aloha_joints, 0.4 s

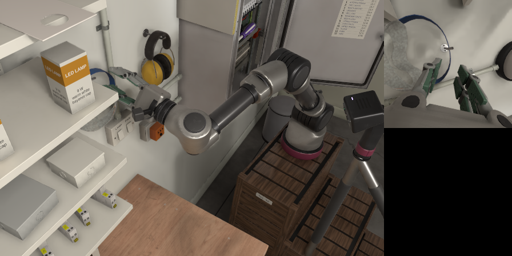R joints -80 37 70 -105 77 -129, 602 619 582, 98 12 19, -10 -53 84, 40. Camera 2 1089 1106, 44 -59 -68, -78 -62 4
[-1.394, 0.638, 1.219, -1.841, 1.347, -2.258, 0.36]

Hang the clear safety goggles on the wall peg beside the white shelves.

[-1.494, 0.599, 1.316, -1.813, 1.455, -2.226, 0.36]
